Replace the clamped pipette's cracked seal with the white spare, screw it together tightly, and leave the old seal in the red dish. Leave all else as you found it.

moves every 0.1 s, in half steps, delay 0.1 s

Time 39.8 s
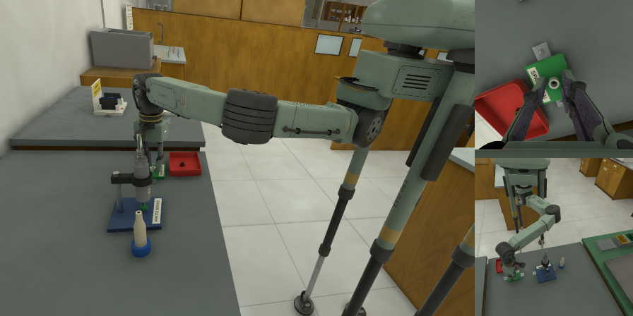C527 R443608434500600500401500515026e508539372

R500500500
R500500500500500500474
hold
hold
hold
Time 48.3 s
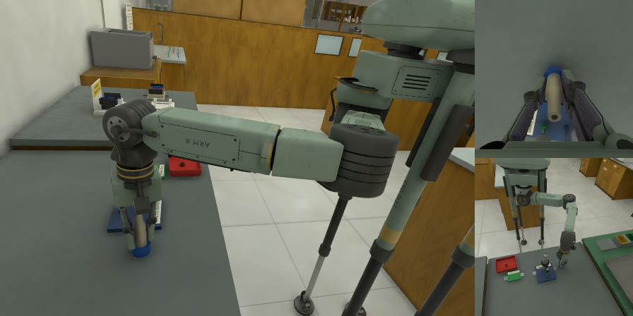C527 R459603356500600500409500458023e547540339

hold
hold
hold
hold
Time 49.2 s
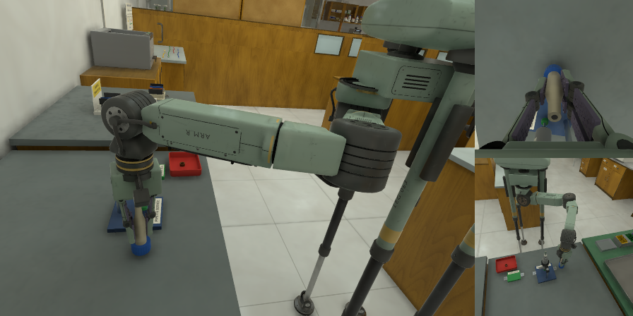C527 R458598356500600500409500458022e547537340

R493398523502510499500e484460517
R492400526500510500500
R492400529500510500500
R492400533500508500500
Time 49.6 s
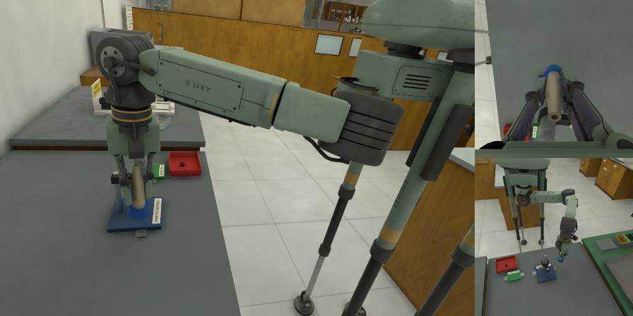C527 R457576361500600500407500464021e545528343

R491404536500508500500
R489404540500510500500
R489408547500510500500
R486414553500508500500
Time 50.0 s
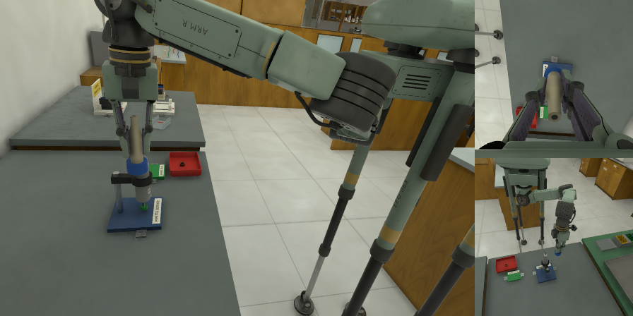C527 R455555368500600500404500471021e541517349

R486430558500508500500
R486452558499508498500
R487490548500506500500
R491522536500504500500
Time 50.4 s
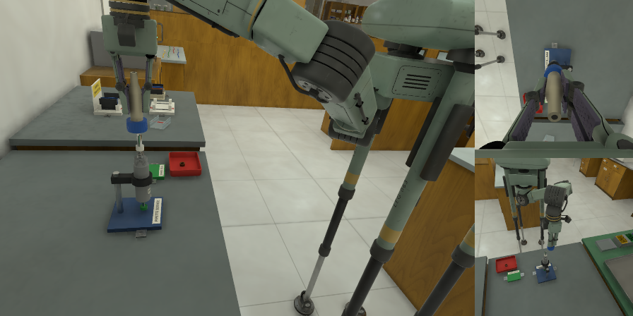C527 R453539380500600500403500477021e534510358

R496536516
R499532505
R500518500
R500506500
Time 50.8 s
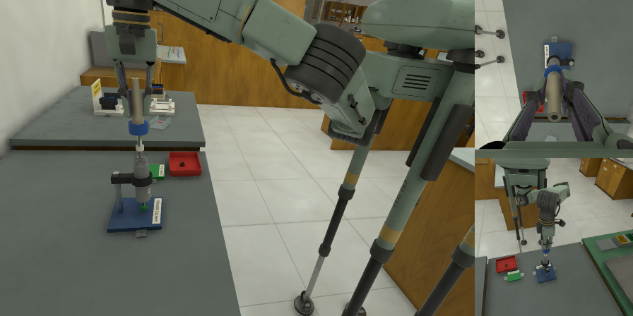C527 R451545385500600500402500479021e533512358

hold
hold
R500516500
R500532500
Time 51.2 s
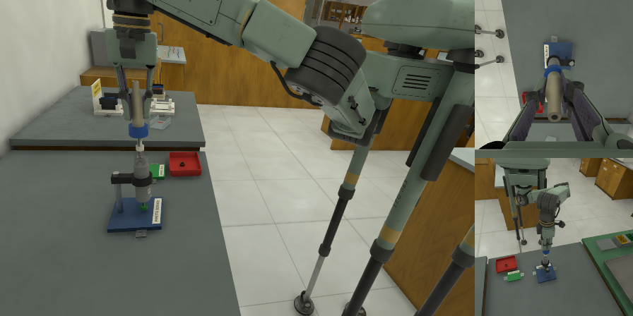C527 R451546385500600500402500479021e533512358

R500542500
R500542500
R501534502
R498526501e499520491
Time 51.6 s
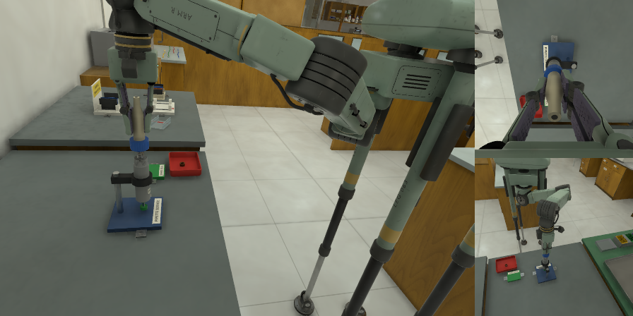C527 R451554385500600500402500479021e533515355

R500514500
hold
hold
hold
R500502500
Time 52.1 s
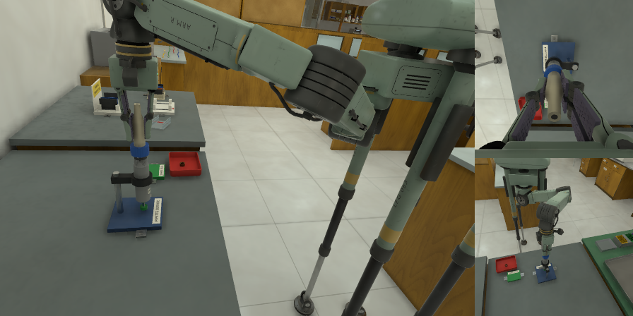C527 R451557385500600500402500479021e533518354

R500514500
R500526500
R500526500
R500518500501500502522
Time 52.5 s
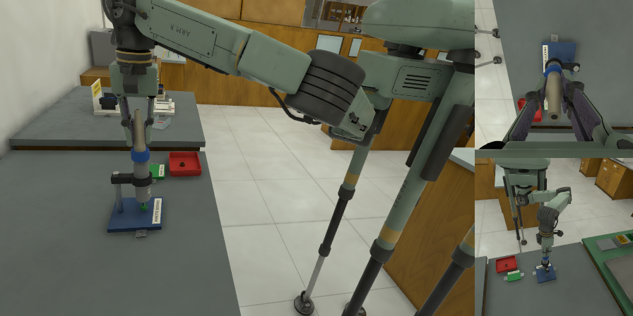C527 R451561385500600500402500479021e533519353

R500510500
R499504498500500500500
R500500500
hold
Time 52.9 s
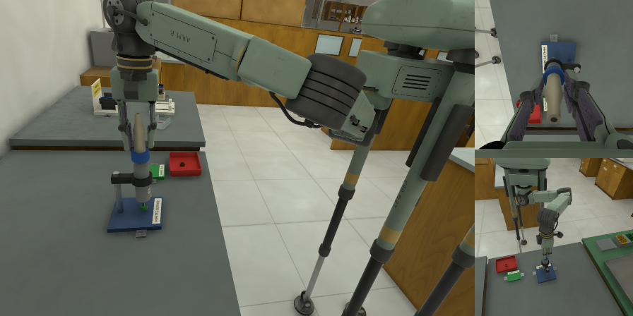C527 R451563385500600500402500479038e533520353

hold
hold
hold
R500506500500490500500
R499514498500478500500
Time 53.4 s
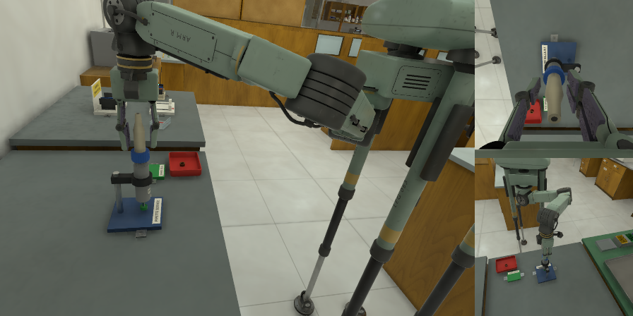C527 R451563385500600500402500478044e533520353

R499518498500470500500
R500518500500468500500
R500516500500476500500
R500514500500488500460
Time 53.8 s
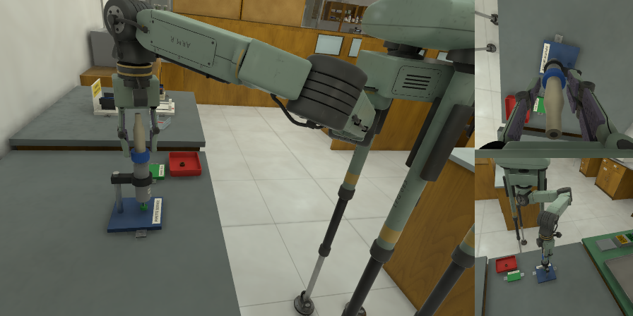C527 R451567385500600500409500458044e534521352

R500508500500498500460
R500502500500512500460
R500500500500550500460
R499500498500586500500
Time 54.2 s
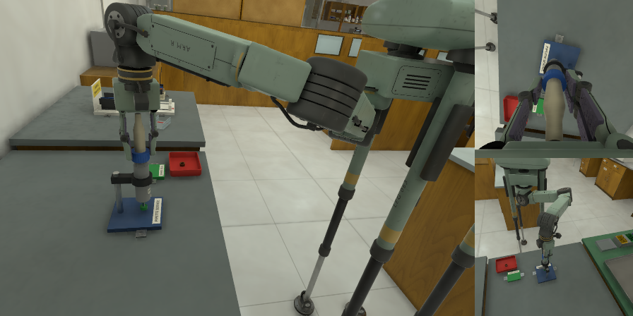C527 R451568385500600500407500463037e534521352

R499500498500606500500
R499500498500612500500
R497500499500612500500
R498500501500614500500
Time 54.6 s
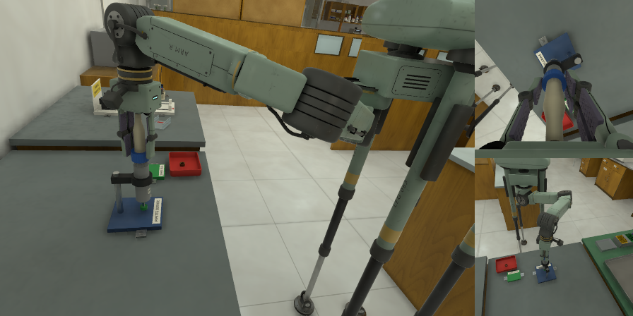C527 R451568385500600500407500538037e533525351

R498500501500614500500
R498500501500612500500e500500500
R498500501500614500500
R500500500500612500500
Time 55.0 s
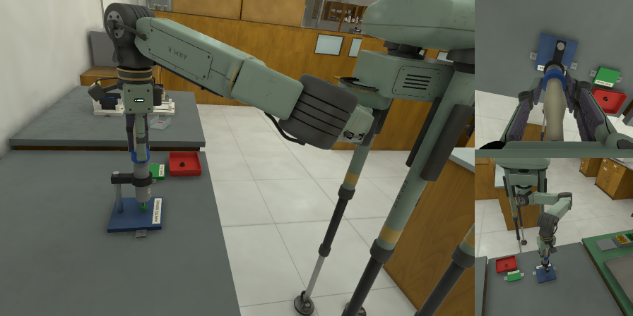C527 R451568385500600500467500594037e532527351

R498500501500614500500e498500501
R498500501500612500500e504488502
R500500500500612500500
R500500500500612500500
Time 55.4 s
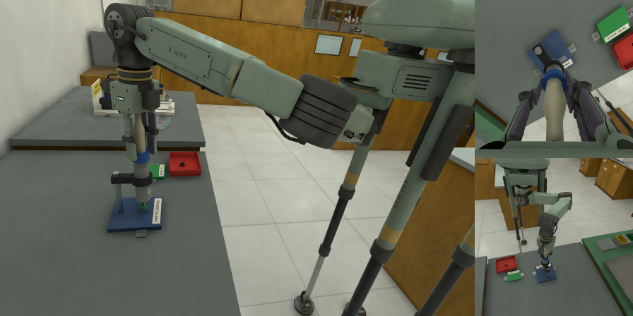C527 R451568385500600500547500588037e532527351

R500500500500614500500e503492501
R500500500500612500500
R500500500500612500500
R500500500500610500500e497506499
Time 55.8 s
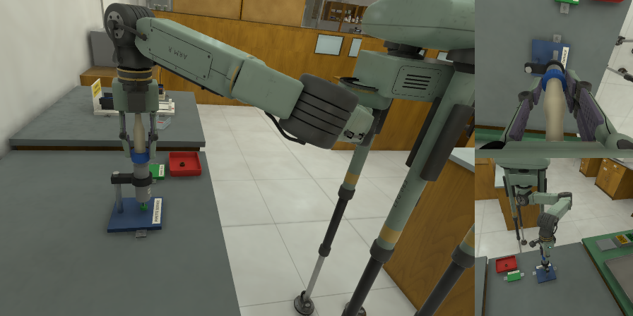C527 R451568385500600500597500523037e532527351

R500500500500612500500e505486501
R500500500500614500500
R500500500500614500500
R500500500500612500500e500500500
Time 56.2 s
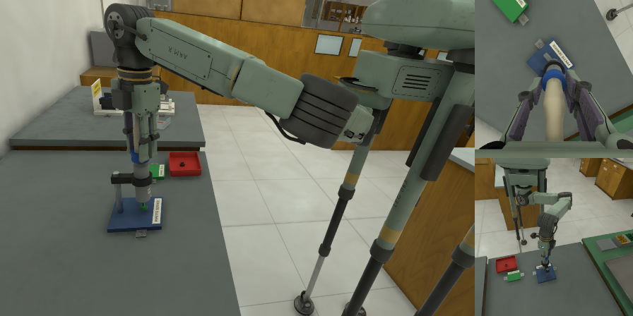C527 R451568385500600500588500452037e532527351

R500500500500612500500e503490501
R500500500500612500500
R500500500500614500500
R500500500500606500510
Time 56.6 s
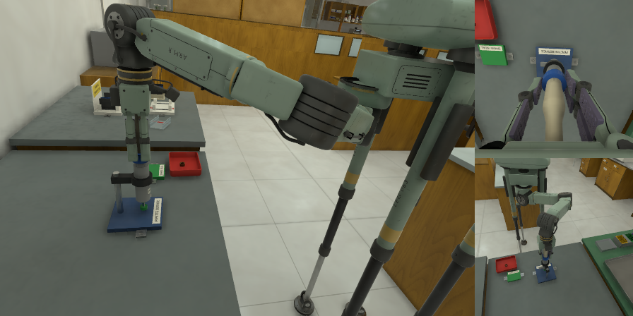C527 R451568385500600500513500401037e532528351

R499500498500566500507
hold
R500500500500504500500
hold
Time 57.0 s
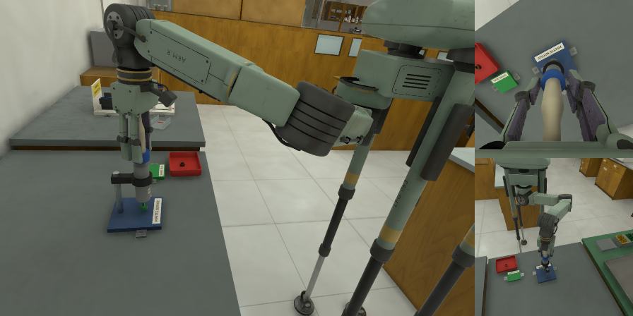C527 R451568385500600500474500404044e531530350

hold
R500500500500456500500
R500500500500412500500
R500498500500394500500
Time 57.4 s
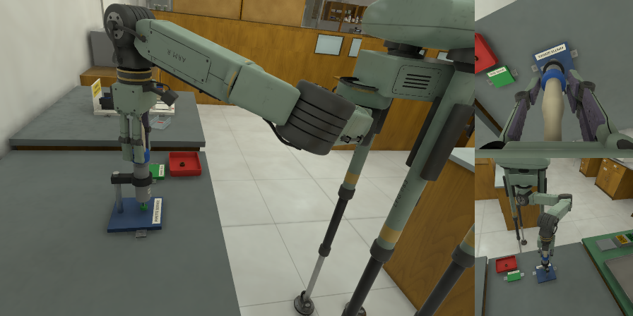C527 R451568385500600500494500400044e531530350

R500498500500392500500
R500500500500394500500
R500500500500396500500
R502500499500394500500e509476504
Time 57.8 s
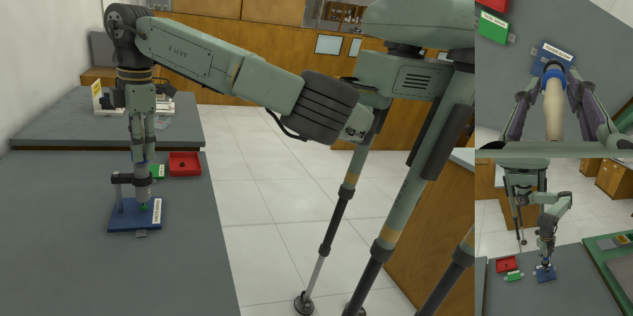C527 R451568385500600500567500426044e532526351

R500500500500396500500
R500500500500394500500
R500500500501394502500
R500500500501396502500
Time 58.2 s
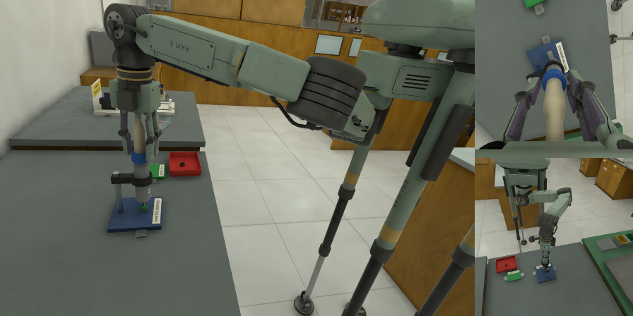C527 R451568385500600500600500496044e534521352

R500500500500396500500
R500500500502396499500e499496503
R500500500500396500500
R500500500500396500500e499504498
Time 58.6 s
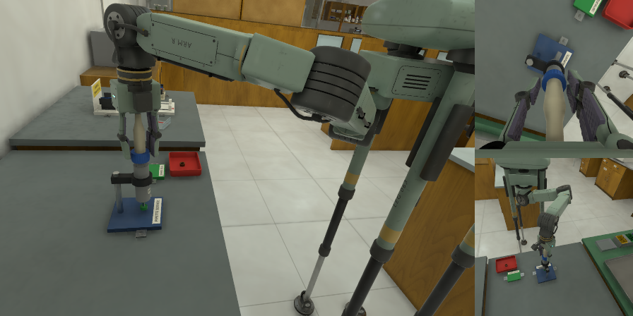C527 R451568385500600500580500560044e535518353

R501498502500396500500e498508497
R500500500500392500500
R500500500500394500500e500500500
R500500500500394500500e499504498
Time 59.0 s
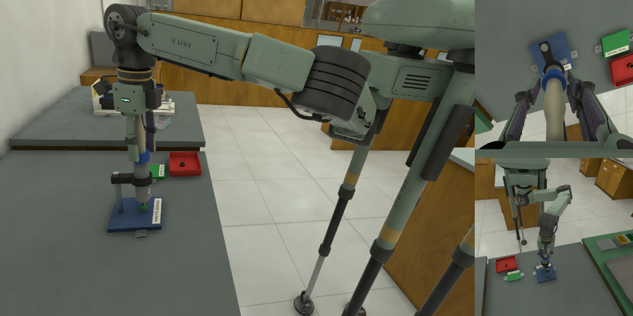C527 R451568385500600500504500600044e535518353

R500502500500394500500
R500500500500396500500e500502500
R500498500500394500500e499506498
R500500500502392499500
